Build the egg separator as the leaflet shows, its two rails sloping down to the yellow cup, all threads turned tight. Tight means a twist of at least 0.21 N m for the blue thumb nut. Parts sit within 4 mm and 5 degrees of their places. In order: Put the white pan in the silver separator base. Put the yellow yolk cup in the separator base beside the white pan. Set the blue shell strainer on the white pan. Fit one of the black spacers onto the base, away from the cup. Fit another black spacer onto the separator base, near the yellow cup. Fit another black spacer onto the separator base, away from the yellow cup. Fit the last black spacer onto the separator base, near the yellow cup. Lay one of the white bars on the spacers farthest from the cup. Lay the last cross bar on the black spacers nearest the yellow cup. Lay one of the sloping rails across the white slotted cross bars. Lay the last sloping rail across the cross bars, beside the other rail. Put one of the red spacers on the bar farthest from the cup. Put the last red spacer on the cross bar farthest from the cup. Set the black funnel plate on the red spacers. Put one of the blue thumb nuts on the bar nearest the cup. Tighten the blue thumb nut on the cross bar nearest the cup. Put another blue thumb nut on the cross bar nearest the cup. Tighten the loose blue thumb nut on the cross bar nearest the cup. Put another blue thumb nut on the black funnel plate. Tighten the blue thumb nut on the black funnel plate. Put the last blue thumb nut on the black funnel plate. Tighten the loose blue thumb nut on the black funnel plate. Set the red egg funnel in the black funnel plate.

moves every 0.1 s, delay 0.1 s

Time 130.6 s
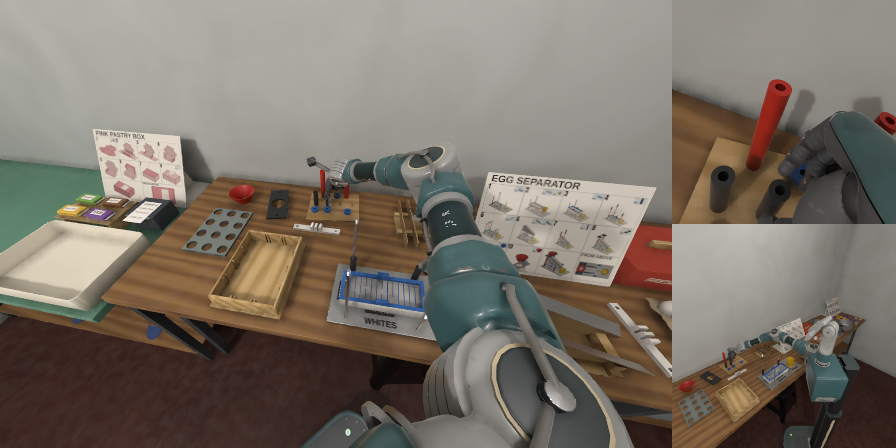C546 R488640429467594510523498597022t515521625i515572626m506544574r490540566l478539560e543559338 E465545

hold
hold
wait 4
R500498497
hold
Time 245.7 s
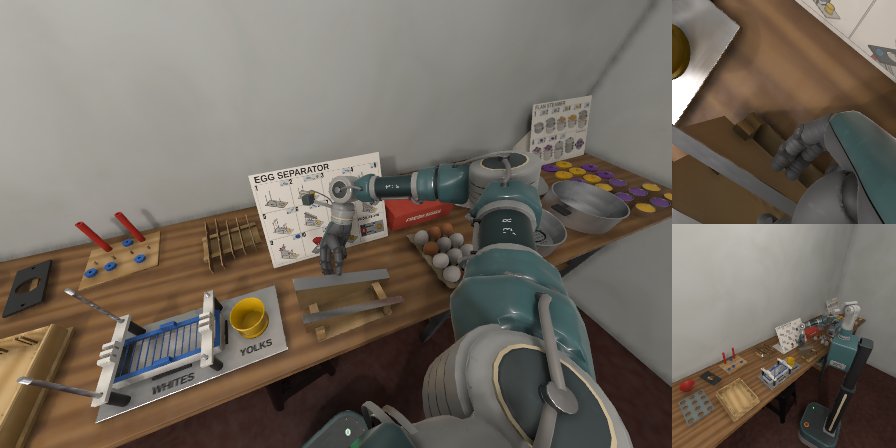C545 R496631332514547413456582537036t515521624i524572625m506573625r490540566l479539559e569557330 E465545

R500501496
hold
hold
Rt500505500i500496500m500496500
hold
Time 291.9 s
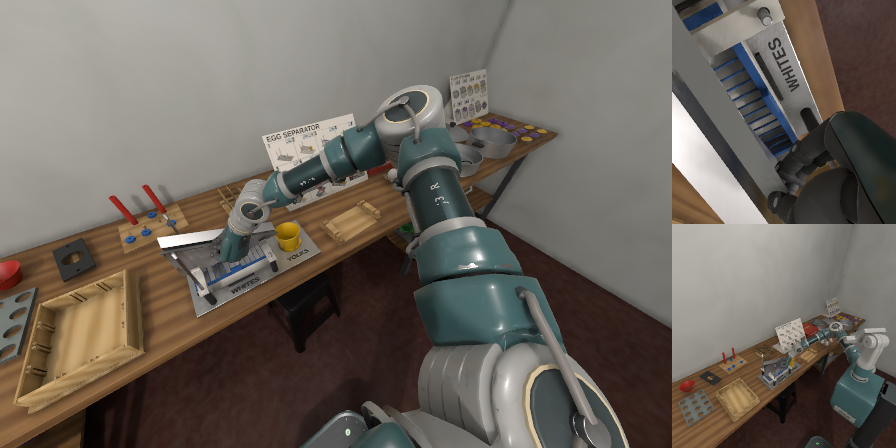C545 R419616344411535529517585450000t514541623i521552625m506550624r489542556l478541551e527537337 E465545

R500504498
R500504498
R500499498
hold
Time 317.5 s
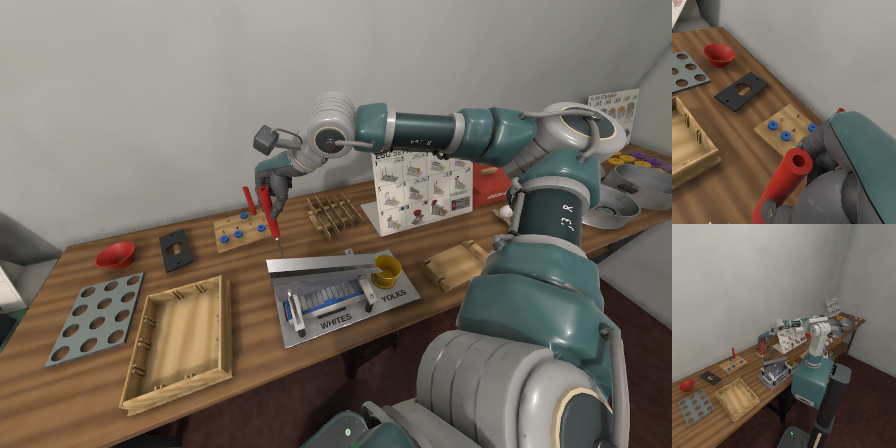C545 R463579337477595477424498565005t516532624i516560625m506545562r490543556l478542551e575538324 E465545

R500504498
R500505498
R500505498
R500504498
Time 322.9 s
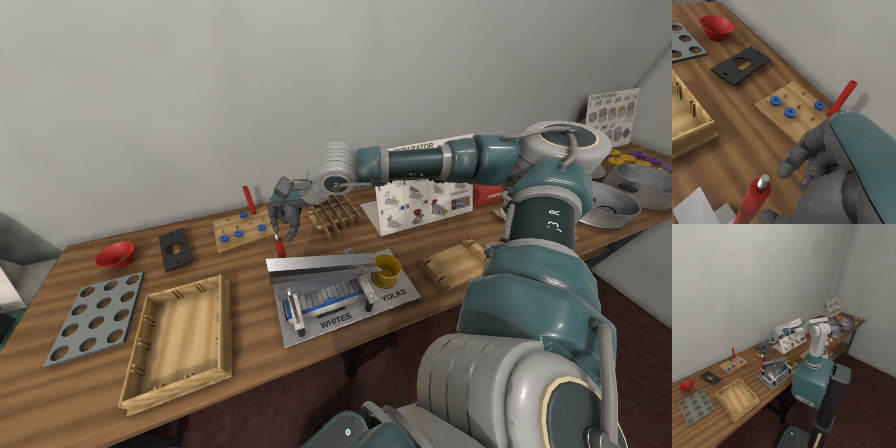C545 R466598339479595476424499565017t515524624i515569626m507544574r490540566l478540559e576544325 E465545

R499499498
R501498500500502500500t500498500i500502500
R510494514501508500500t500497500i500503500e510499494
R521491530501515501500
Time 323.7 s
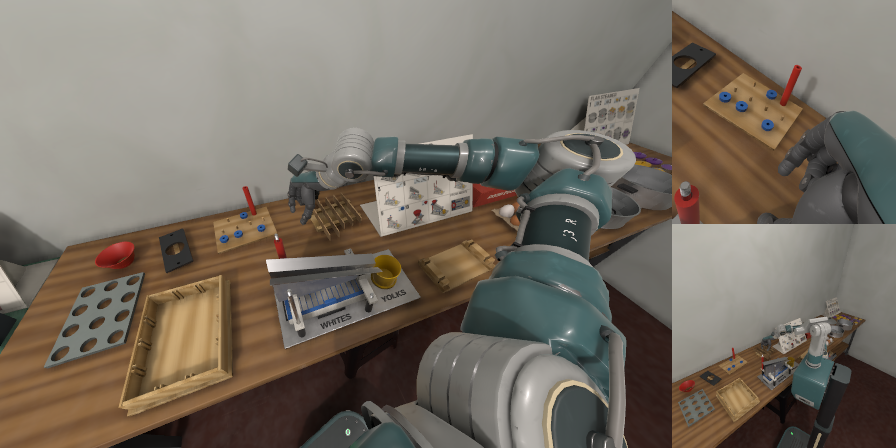C545 R475594354472594482443498582022t515521624i515572626m507544574r490540566l478540559e582546320 E465545

R527487541501520500500
R527487540501520500500
R528487540501520500500e502498498
R528487540500521500500e499495500
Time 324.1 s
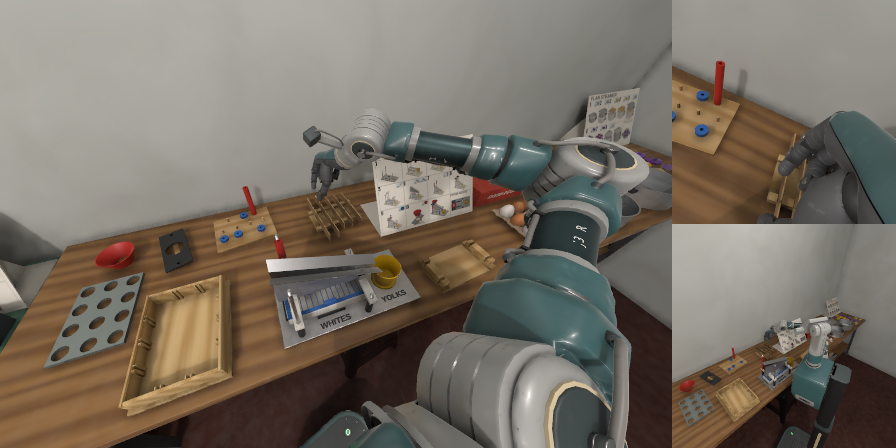C545 R486590372468594491467498594022t515521624i515572626m507544574r490540566l478540559e585547318 E465545

R527487540501521500500e498494501
R527488540501520500500
R526488540501520500500
R527487540500520500500
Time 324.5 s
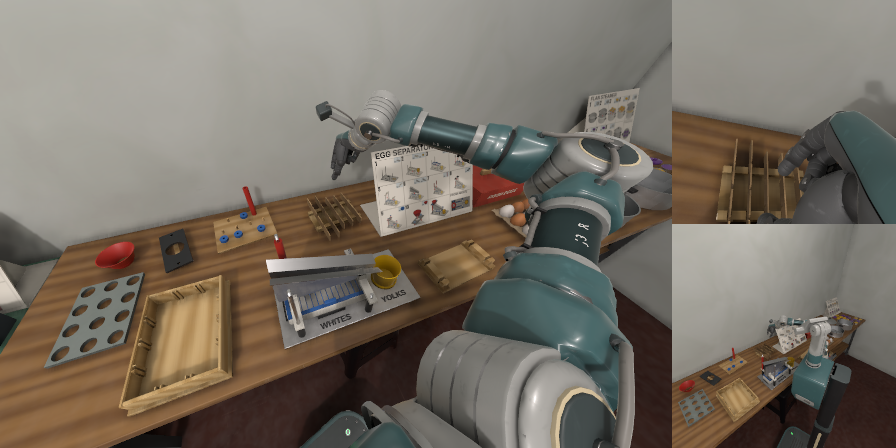C545 R497585389467594500495498600022t515521624i515572626m507544574r490540566l478540559e584545319 E465545

R526487539501520500500
R525487536501519500500
R516492523501513500500
hold
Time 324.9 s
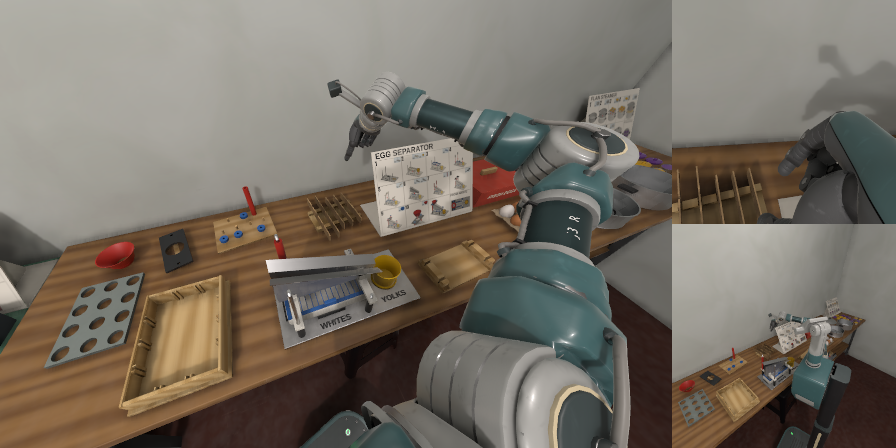C546 R508580406468594510523498597022t515521624i515572626m507544574r490540566l478540559e580543321 E465545

R500499499
hold
hold
B500500503
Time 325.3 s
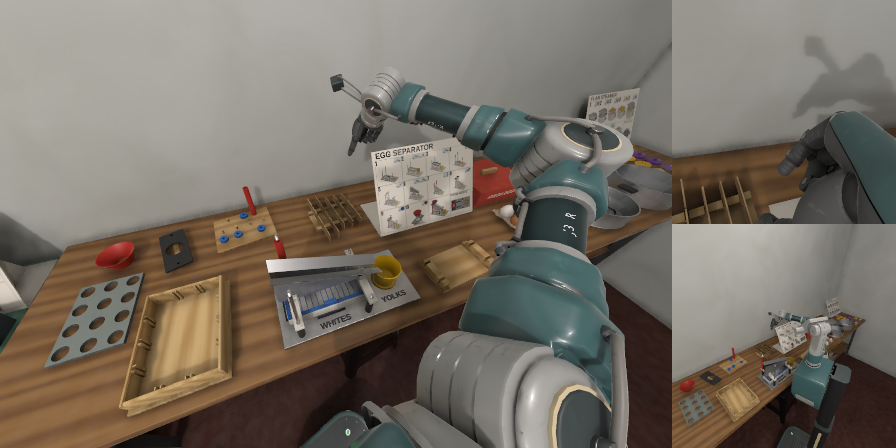C546 R509580409468594512527497596022t515521624i515572626m507544574r490540566l478540559e579542322 E465545

B499501513
B498502529
B497502545
B497503558
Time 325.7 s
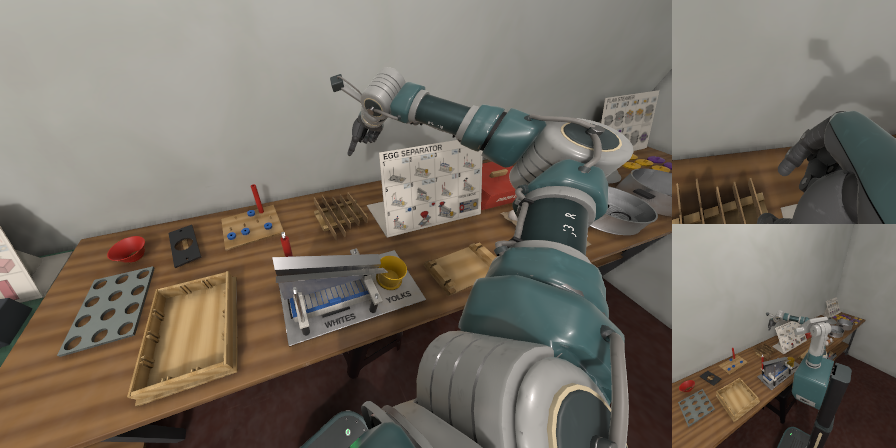C546 R509580409468594512527497596022t515521624i515572626m507544574r490540566l478540559e580542321 E465545

B496503568
B496503575
B495503578
B495504578
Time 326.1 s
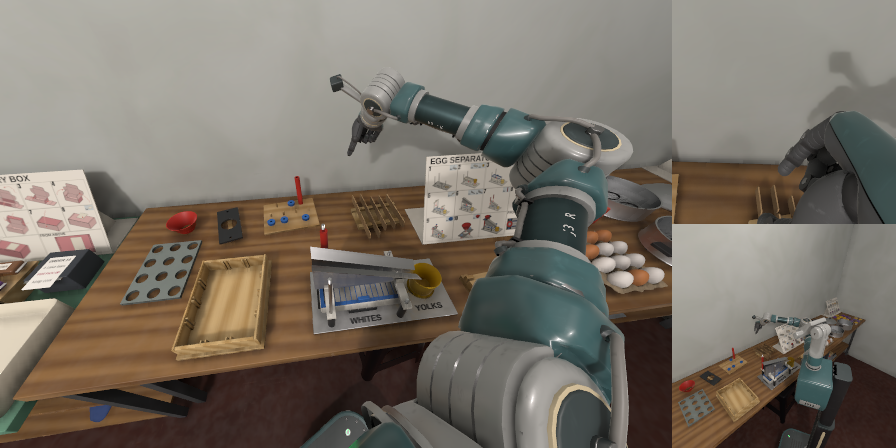C546 R509580409468594512527497596022t515521624i515572626m507544574r490540566l478540559e582542320 E465545

B495504575
B496503568
B496502558
B497502545
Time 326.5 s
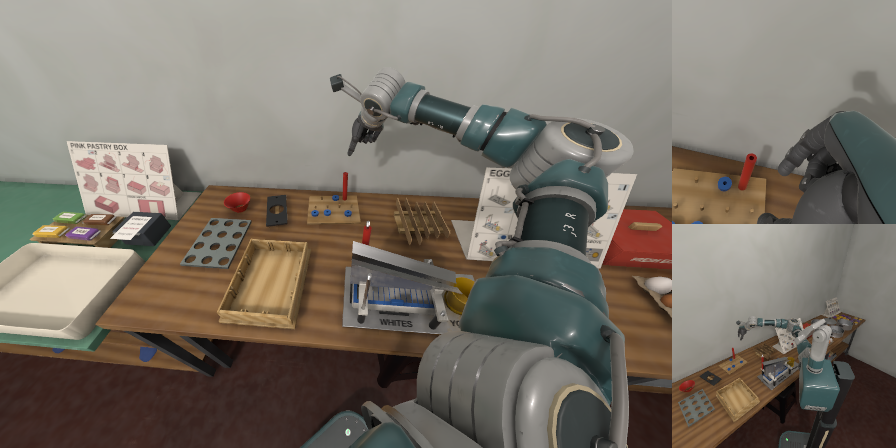C546 R509580409468594512527497596022t515521624i515572626m507544574r490540566l478540559e582542321 E465545

B498501530
B499501514
hold
hold
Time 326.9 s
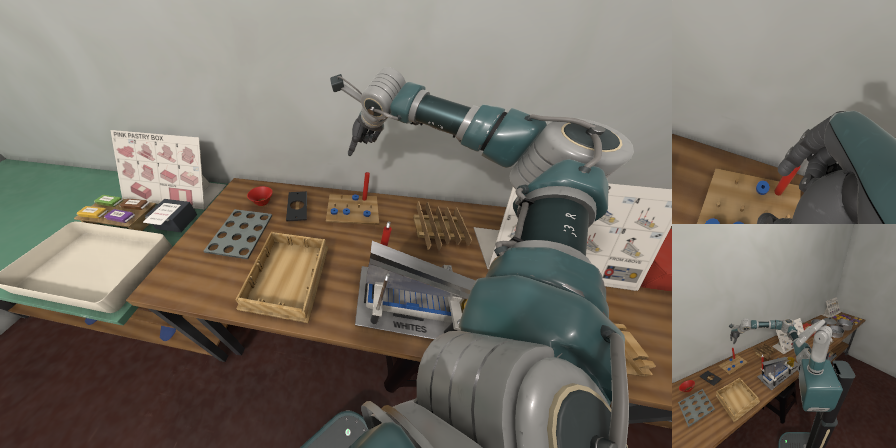C546 R509580409468594512527497596022t515521624i515572626m507544574r490540566l478540559e580542322 E465545

hold
hold
hold
R507514510500505500500
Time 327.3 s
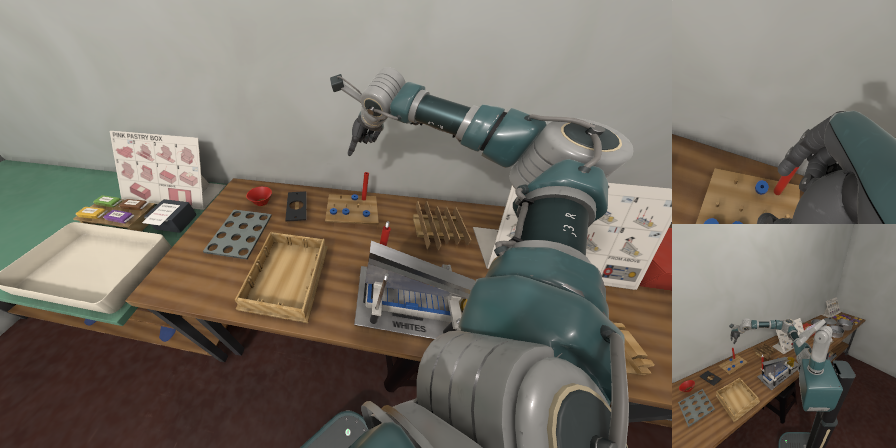C546 R509580409468594512527497596022t515521624i515572626m507544574r490540566l478540559e579542322 E465545

R514529521500511500500
R518539528500514500500
R517538528501514500500
R517537527501514500500
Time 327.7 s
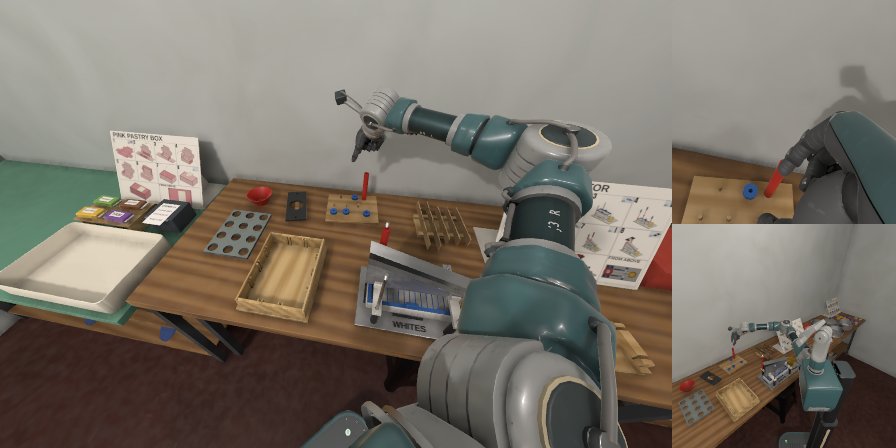C546 R514591418470594515541498591022t515521624i515572626m507544574r490540566l478540559e576544324 E465545

R517536527501514500500
R517535526501514500500
R516534525501513500500
R513529522501511500500
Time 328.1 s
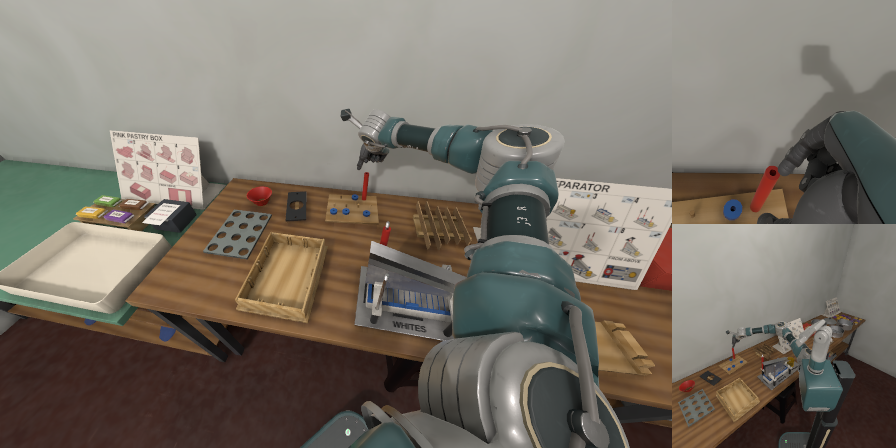C546 R522607430473594521557498582022t515521624i515572626m507544574r490540566l478540559e568547329 E465545

R511523518501509500500
R509518513501508500500e477506510
R507514510500506500500e480508508
R504507505500504499500e485506506
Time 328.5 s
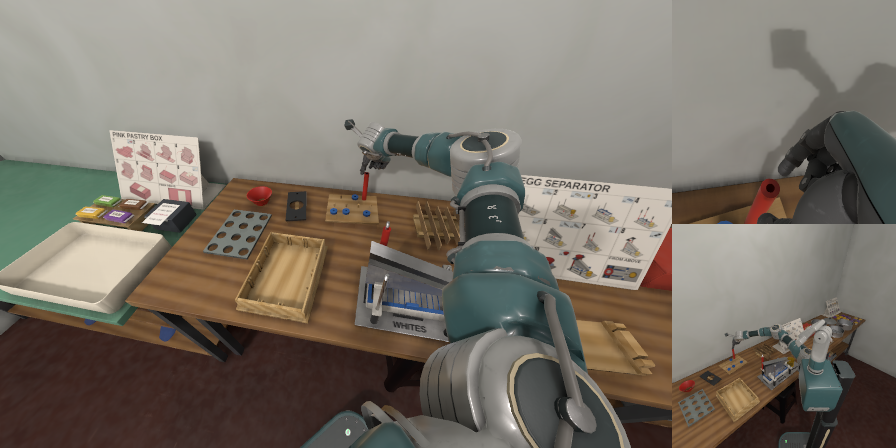C546 R526617437476594525567498574022t515521624i515572626m507544574r490540566l478540559e559550334 E465545

hold
R500499498501500500500
hold
hold
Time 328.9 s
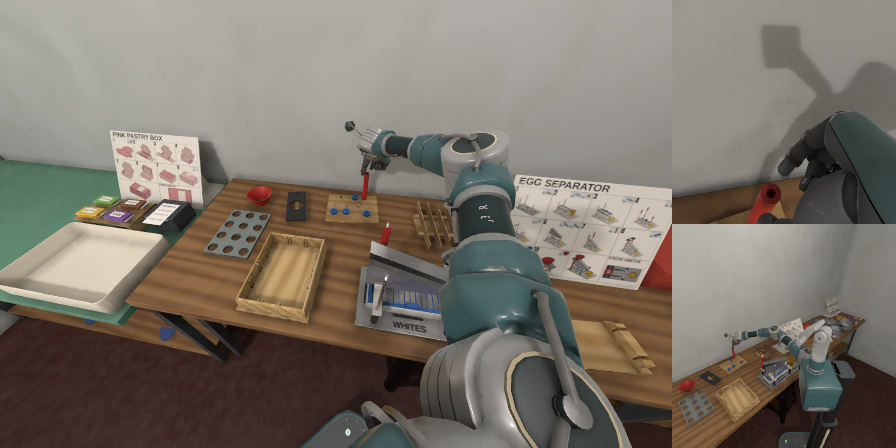C546 R527618439477594525568498573022t515521624i515572626m507544574r490540566l478540559e557551335 E465545

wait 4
R501498498
hold
hold
hold
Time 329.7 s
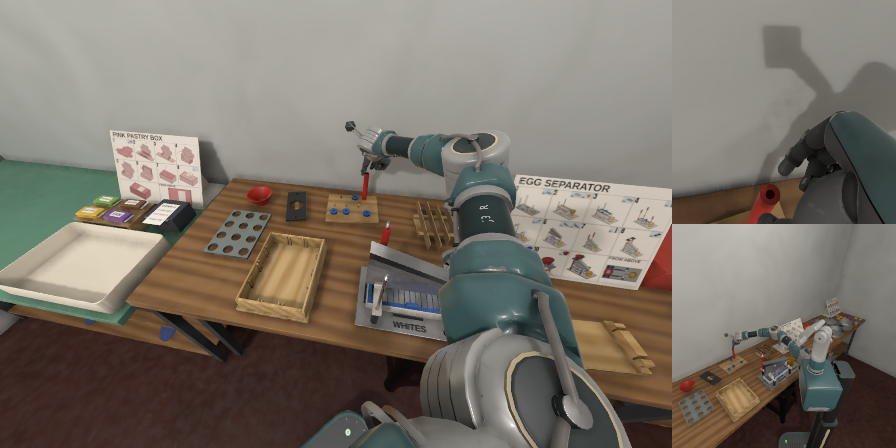C546 R527618439477594525568497573022t515521624i515572626m507544574r490540566l478540559e557551335 E465545

R498515500
R497530502
R498535502
R499527500
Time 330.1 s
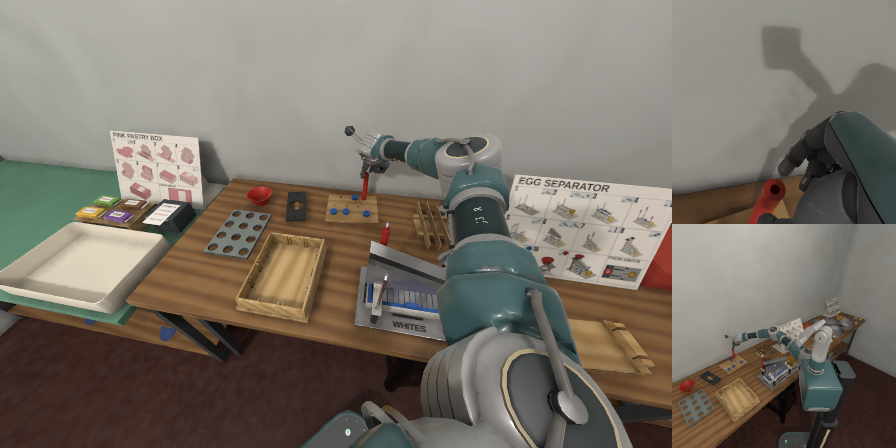C546 R527624440477594525568498573022t515521624i515572626m507544574r490540566l478540559e554554336 E465545

R500519498
R500515497
R500513497
R499512497
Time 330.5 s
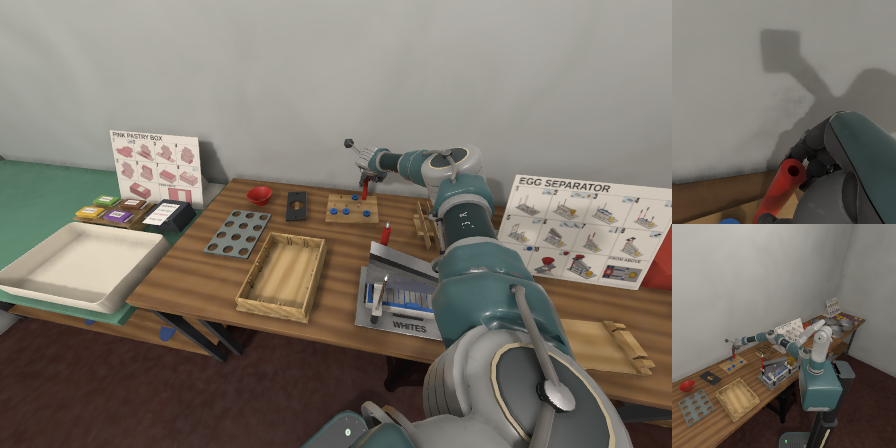C546 R527634440476594525568498573022t515521624i515572626m507544574r490540566l478540559e551559336 E465545

R499507498
hold
hold
hold
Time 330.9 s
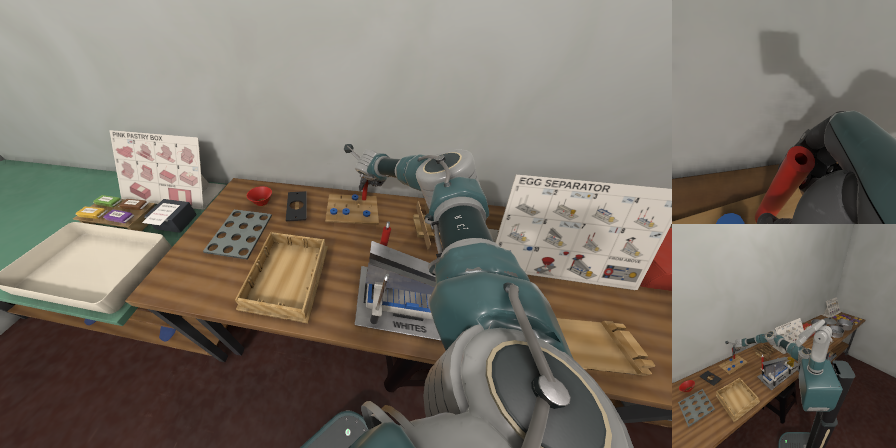C546 R527637440476594525568498573022t515521624i515572626m507544574r490540566l478540559e550561337 E465545

hold
Rt500504500i500497500
Rt500506500i500494500
hold
Rt500505500i500494500
Rt500504500i500494500
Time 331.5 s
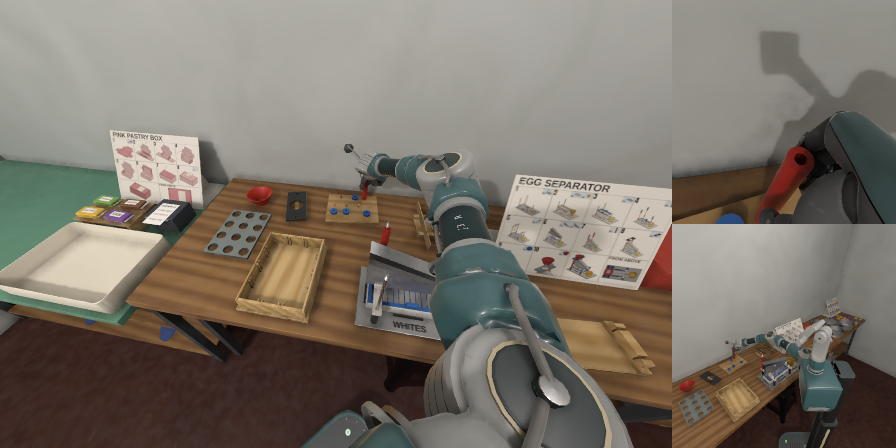C546 R527637440476594525568498573014t515526624i515568626m507544574r490540566l478540559e550561337 E465545

Rt500504500i500494500
Rt500504500i501494500
Rt500504500
Rt500504499i501494498r500500499
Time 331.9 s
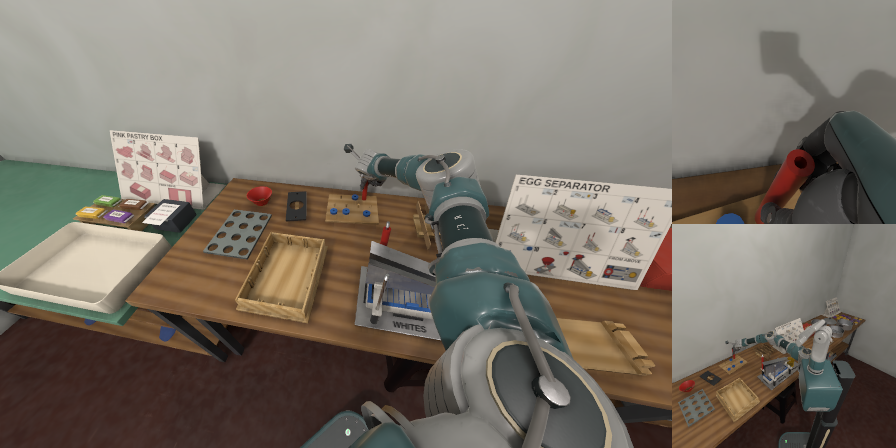C546 R527637440476594525568498573008t515530625i516562626m507544574r490540566l478540559e550561337 E465545

Rt500508497i501490496m500500497r500500497l501500498
Rt501513496i502487495
Rm500500497r500500497l501500497
Rt502514496m500500497r500500497
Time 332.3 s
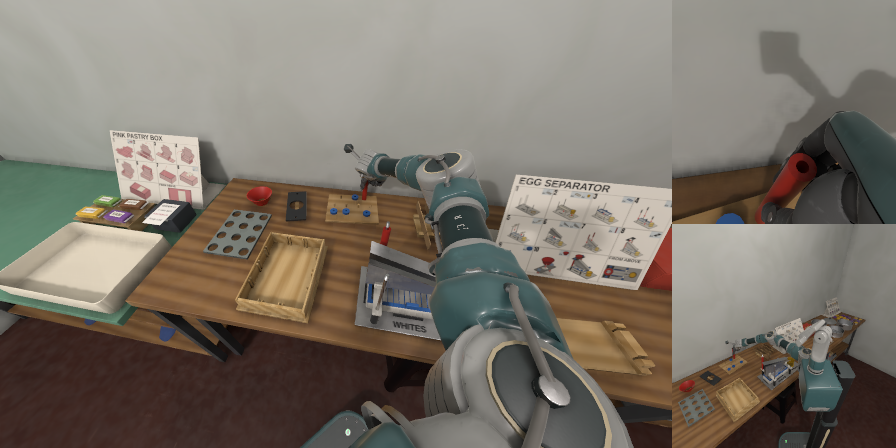C546 R527637440476594525568498573006t515531624i516559625m507544572r490540564l479540558e550561337 E465545

Rt501508498i500494498m500500497r500500497l500500498
Rm500500497r500500497l500500498
Rm500500497r500500497l500500498
R500493497m500500497l500501498
